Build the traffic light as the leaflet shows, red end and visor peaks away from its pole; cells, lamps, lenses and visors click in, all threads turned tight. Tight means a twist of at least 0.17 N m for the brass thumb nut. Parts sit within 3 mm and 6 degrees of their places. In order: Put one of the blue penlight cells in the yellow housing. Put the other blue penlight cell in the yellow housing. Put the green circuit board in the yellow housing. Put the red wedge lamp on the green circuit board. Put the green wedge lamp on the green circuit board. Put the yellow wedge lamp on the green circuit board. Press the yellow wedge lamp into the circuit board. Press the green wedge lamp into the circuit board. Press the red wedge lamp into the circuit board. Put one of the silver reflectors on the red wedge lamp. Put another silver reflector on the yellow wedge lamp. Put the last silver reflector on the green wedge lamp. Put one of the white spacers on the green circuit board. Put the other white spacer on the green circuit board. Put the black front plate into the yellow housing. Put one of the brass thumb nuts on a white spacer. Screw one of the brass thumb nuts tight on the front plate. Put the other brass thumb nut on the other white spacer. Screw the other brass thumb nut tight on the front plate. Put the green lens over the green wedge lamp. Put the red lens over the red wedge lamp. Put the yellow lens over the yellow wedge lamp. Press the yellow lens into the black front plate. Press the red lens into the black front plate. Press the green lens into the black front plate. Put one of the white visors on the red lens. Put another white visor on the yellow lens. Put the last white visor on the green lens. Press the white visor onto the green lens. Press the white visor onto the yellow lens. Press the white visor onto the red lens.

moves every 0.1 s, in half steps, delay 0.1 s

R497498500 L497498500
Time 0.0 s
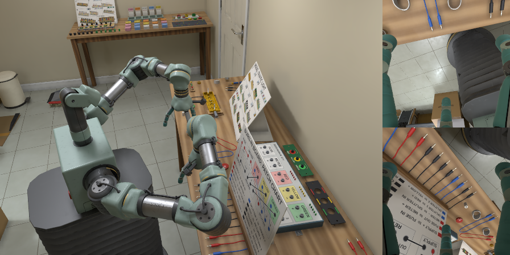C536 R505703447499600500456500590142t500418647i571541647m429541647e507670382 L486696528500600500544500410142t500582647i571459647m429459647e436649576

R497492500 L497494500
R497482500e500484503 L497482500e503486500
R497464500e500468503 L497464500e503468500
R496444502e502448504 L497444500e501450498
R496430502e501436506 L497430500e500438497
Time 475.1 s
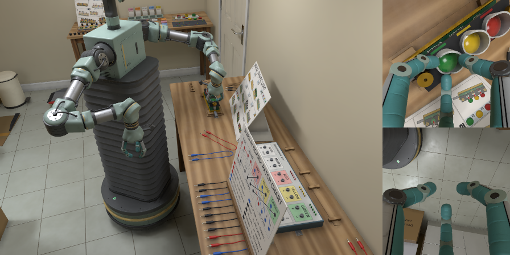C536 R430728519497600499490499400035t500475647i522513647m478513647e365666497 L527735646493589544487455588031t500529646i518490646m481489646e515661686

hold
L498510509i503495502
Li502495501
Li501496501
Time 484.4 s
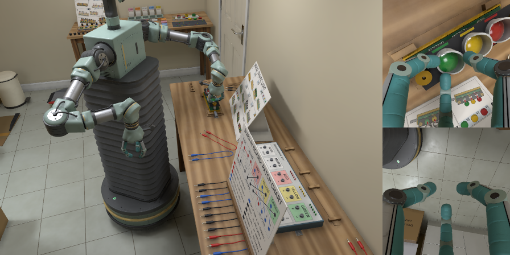C536 R430728519497600499490499400035t500475647i522513647m478513647e365666497 L527735647490590542477457587032t500536647i518492646m486491644e515662688

L497502508
L498498506
L498482506
L497466508
L495458519500508500500m500501501
L490462535500516500500m500498501
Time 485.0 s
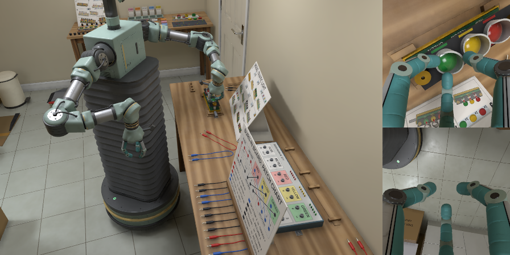C536 R430728519497600499490499400035t500475647i522513647m478513647e365666497 L527733647489590542477457587031t500536647i518492647m486494644e515661688

L487474553502524501500m499497501
L487486563502528501500m499497501
L487500563502526501500m498498501
L489512554502524501500
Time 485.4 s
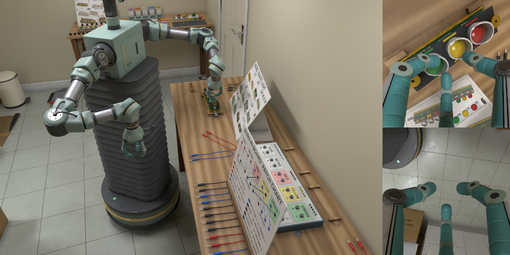C536 R430728519497600499490499400035t500475647i522513647m478513647e365666497 L526729653493590543486456589032t500536647i518492646m485492645e515657694

L491526538m499500501
L493536522m499500501
L497532510500500500500
L501524506500494500500
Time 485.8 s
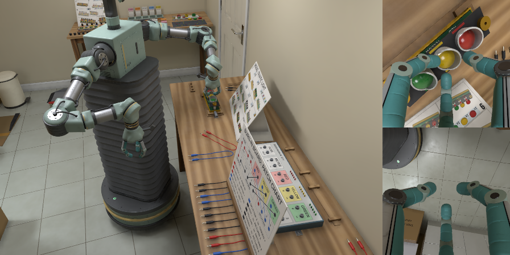C536 R430728519497600499490499400035t500475647i522513647m478513647e365666497 L525732660497590544495456589033t500536647i518492646m484491646e514658700

L502512504500488500500
L500506503500482500500m500499501
L500508507500482500500i499501500
L500512507500486500500t500499500m499497501
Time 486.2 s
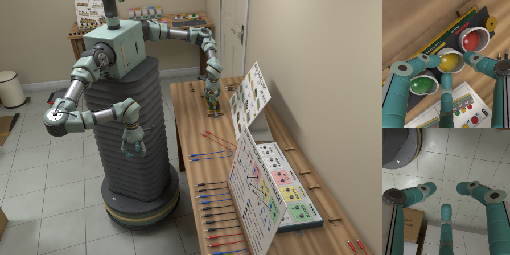C536 R430728519497600499490499400035t500475647i522513647m478513647e365666497 L525735660496590544491456589033t500536647i519493646m484492646e514660700

L498512509
Lm498495502
L495510509502498501500m498495502
hold
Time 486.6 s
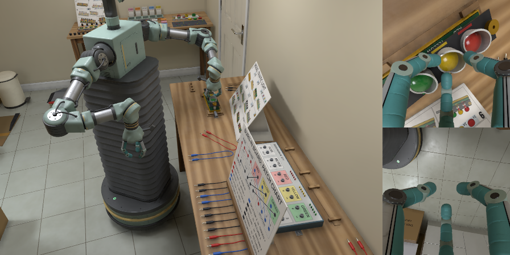C536 R430728519497600499490499400035t500475647i522513647m478513647e365666497 L525735660494590544486456589033t500537647i519494647m485492645e514661700

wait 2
L497504508499498502500
L497500508497494500500
L498500506497488500500
L498500506498484499500m499499501
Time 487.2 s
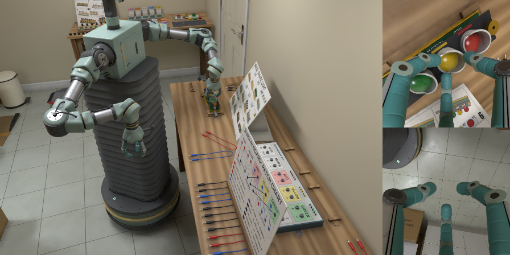C536 R430728519497600499490499400035t500475647i522513647m478513647e365666497 L525735660493590543485456588033t500536647i519493647m485492645e514661700

L498504506500484500500m499500501
L498508506500486500500m498501501
L498516509
L496524512m498502501
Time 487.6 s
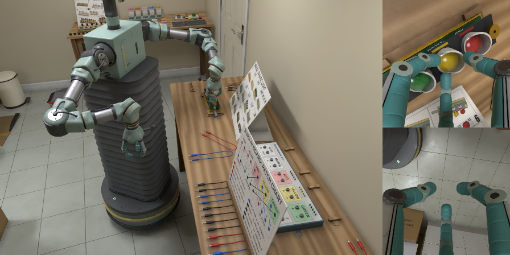C536 R430728519497600499490499400035t500475647i522513647m478513647e365666497 L525735660490590542478457587032t500536647i519493647m486491645e513661701

L496524512
L495522514
Lm500497501
Lt500498500
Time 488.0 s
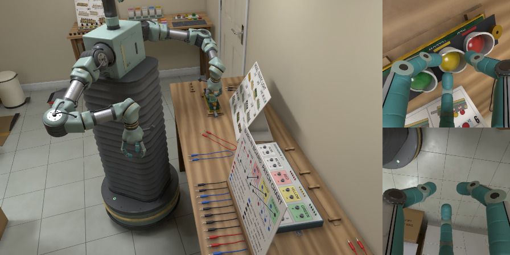C536 R429728519497600499490499400035t500475647i522513647m478513647e365666497 L526735659490590542476457587032t500538647i519496646m485494644e513662700

Lm501496501
Lm502497501
L495520514m503498501
L493526515i499499501m504498501
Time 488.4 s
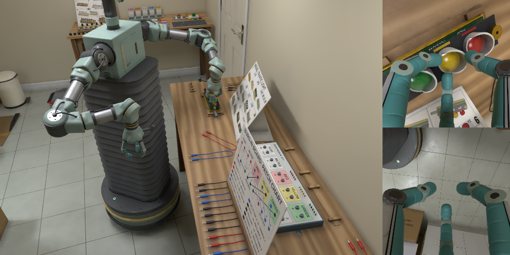C536 R430728519497600499490499400035t500475647i522513647m478513647e365666497 L526735660490590542476457587033t500539647i519496646m486494643e513662700

L492532517
hold
hold
Lm501497501
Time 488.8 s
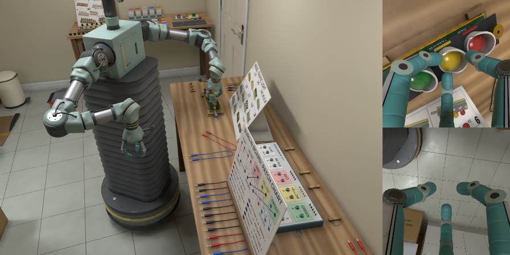C536 R430729519497600499490499400035t500475647i522513647m478513647e365666497 L526736659490590542476457587034t500540647i520497646m486494643e513662700

Li499499501
Lt500497500
Lt500497500m503498501
L493526520m504498500
L493512515
L493498512499498502500
L494494511499494502500
L497494510500488500500m502499501
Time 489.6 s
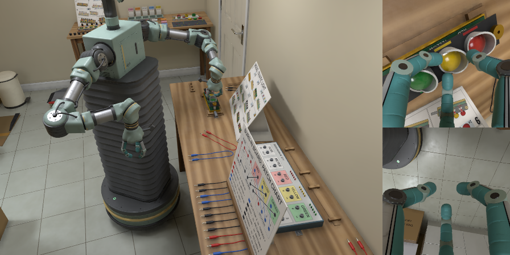C536 R430729519497600499490499400035t500475647i522513647m478513647e365666497 L526736659490590542476457587034t500541648i520496646m486494642e513662700

L497496508500484500500t500499500i499501500m503499500
L497498508500482500500i498503499m502501500
L498500506500486500500t500499500i499501500
Lm500504500
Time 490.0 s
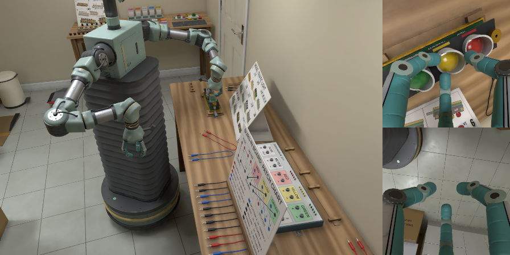C536 R430728519497600499491499400035t500475647i522513647m478513647e365666497 L526735660487590540470457585033t500538647i520495647m488491643e513662701

L496500505
hold
Lm498499501
hold
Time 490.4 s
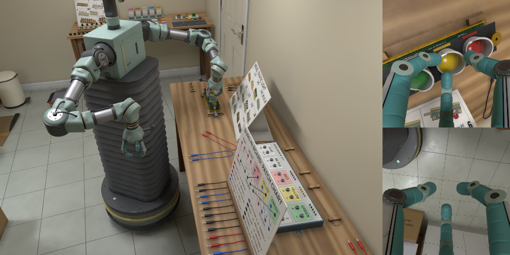C536 R430728519497600499490499400035t500475647i522513647m478513647e365666497 L525735660485590540467457584031t500537647i520495647m487494643e513663701

L499496504m498498501
L500482503i500500501m498498501
L499464504m498497502
L495458519500508500500i499500500m499498501
L492460537502514501500m499499501
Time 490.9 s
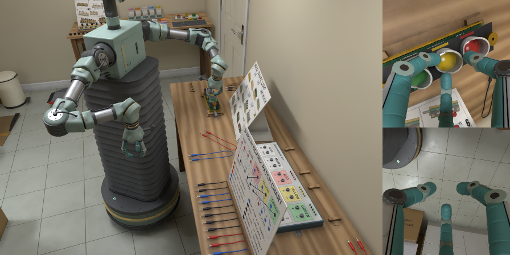C536 R430728519497600499490499400035t500475647i522513647m478513647e365666497 L526733661485590540467457584034t500537647i520494648m485491645e513661702

L487474556502522501500m499500501
L486486567503526502500
L487504563503526502500m499500501
L490520553503520502500
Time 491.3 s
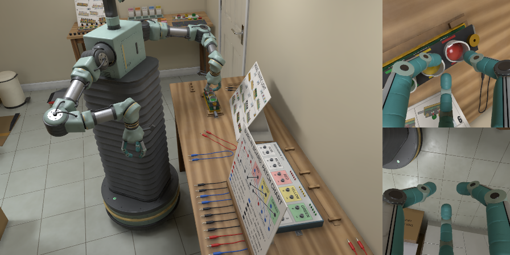C536 R430728519497600499490499400035t500475647i522513647m478513647e365666497 L524729668489590542476456587034t500537647i519494647m484491646e513657708

L492532534502514501500
L494536521
L495528509500508500500
L496518505500508500500
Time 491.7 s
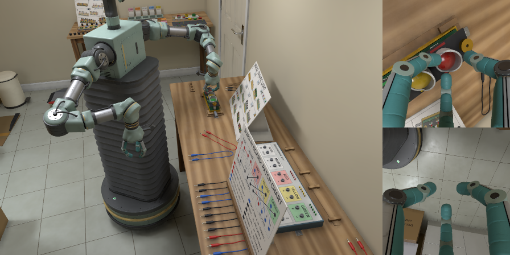C536 R430728519497600499490499400035t500475647i522513647m478513647e365666497 L523733673492589544483455588034t500537647i519494647m483490647e511658712

L496512505500510500500
L496514505500508500500
L498512506500506500500
Lm501498500
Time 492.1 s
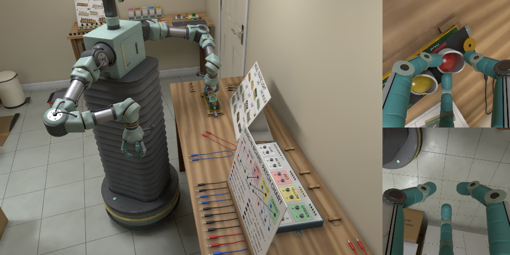C536 R430728519497600499490499400035t500475647i522513647m478513647e365666497 L523735673494589544487455589034t500537647i518496646m483492646e511659712

L498510509t500499500m502497501
hold
Lt500498500
Li501498501m502497500
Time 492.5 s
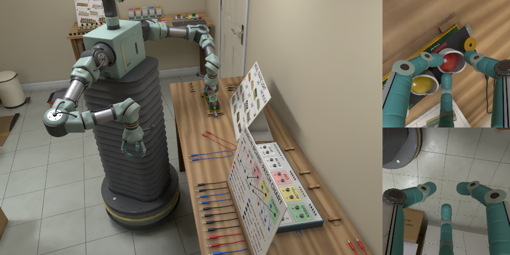C536 R430728519497600499490499400035t500475647i522513647m478513647e365666497 L523735673494590544488455589034t500537648i518497646m483491647e511659712

L498510509
L497516510497500500500
L496522512
L496522512
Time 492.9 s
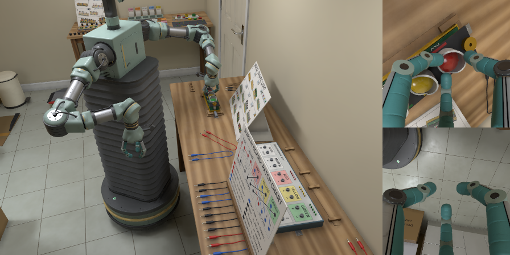C536 R430728519497600499490499400035t500475647i522513647m478513647e365666497 L523735673494590544488456589033t500537648i519498645m484491646e511659712

Li500498501m498499501
hold
Lm498498502
Lm499497502
Lm500496502
L497520513i500498501
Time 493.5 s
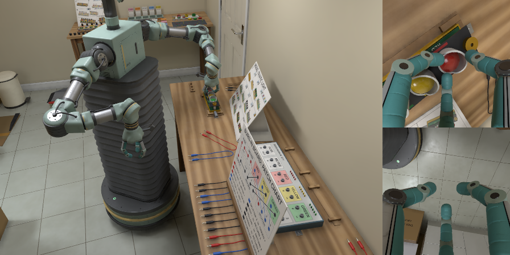C536 R430729519497600499490499400035t500475647i522513647m478513647e365666497 L523736673494590543488457589035t500539648i519499644m484492646e510660713

L496524515499500502500
L495530516498500503500
L495530516
hold
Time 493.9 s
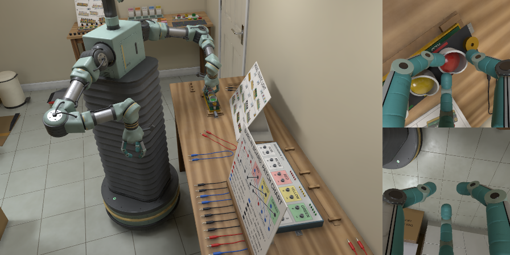C536 R430728519497600499490499400035t500475647i522513647m478513647e365666497 L523736673494590542489457590035t500541648i518500642m484490646e510660713

L495526516499500502500i501498502m499500500
Lm498500501
Lm499500501
Lm501500501
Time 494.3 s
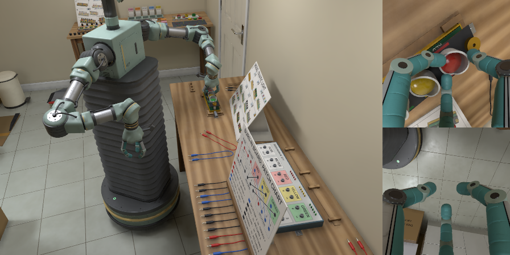C536 R430729519497600499490499400035t500475647i522513647m478513647e365666497 L523737673493591541489458590036t500542648i518501641m484492645e510661714

L496520515m502499500
L497506513i500498502m503499500
L497494510m504498500
L498488509500494500500
L498488506500488500500t500495499m503500500
L498492503500482500500t500497500i500501501m501503501
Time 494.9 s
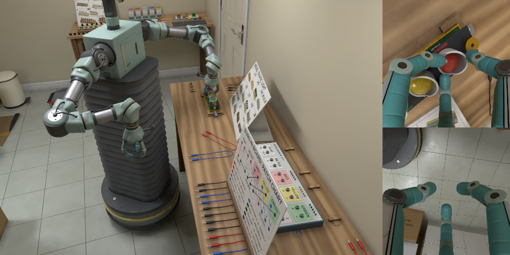C536 R430728519497600499490499400035t500475647i522513647m478513647e365666497 L523736674493591541489458590035t500540648i518500642m485488646e510660714

L499494502500480500500
Lt500498500m500504501
Lt500497499i501500500m500504499
hold
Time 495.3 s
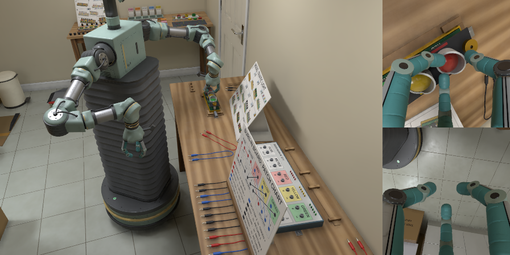C536 R430728519497600499490499400035t500475647i522513647m478513647e365666497 L523735674489591540481458589035t500539648i518500643m485487647e510660714

L498498503
hold
hold
L497488500
L497478498
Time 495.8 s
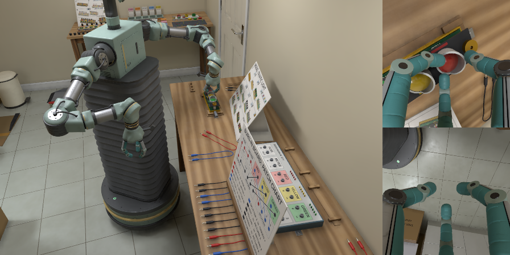C536 R430728519497600499490499400035t500475647i522513647m478513647e365666497 L523735674489591540480458589034t500538648i518500642m484487647e510660714

L497476498
Lm499501500
hold
hold
